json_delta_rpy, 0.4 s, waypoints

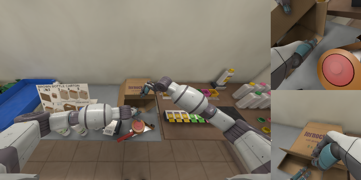R 652 -56 933, -17 49 -85, 98 3 -18, 0, tips 21 42 152, 33 60 154, 10 63 153. L 496 29 775, -17 7 -98, -94 29 19, 34, tips 72 -128 92, 37 -177 119, 4 -188 127. Base. Head 0 46. Camera 132 0 1532, 70 0 -72, 0 -100 0

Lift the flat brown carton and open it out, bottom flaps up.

{"right": {"position": {"x": 1.2, "y": 18.8, "z": 20.4}, "rotation": {"roll": -0.1, "pitch": 4.0, "yaw": 0.4}, "thumb": {"thumb_x": 3.5, "thumb_y": 27.3, "thumb_z": -10.4}, "index": {"index_x": -3.0, "index_y": -12.0, "index_z": -5.0}, "middle": {"middle_x": -3.0, "middle_y": -12.1, "middle_z": -6.0}}, "left": {"position": {"x": -5.0, "y": -36.7, "z": -8.7}, "rotation": {"roll": 1.2, "pitch": 4.6, "yaw": 2.0}, "grip": 0.16, "thumb": {"thumb_x": -0.3, "thumb_y": 0.3, "thumb_z": 0.7}, "index": {"index_x": 0.4, "index_y": -0.4, "index_z": -0.6}, "middle": {"middle_x": 8.1, "middle_y": 8.6, "middle_z": 9.1}}, "head": {"pan": 0.2, "tilt": 0.1}}
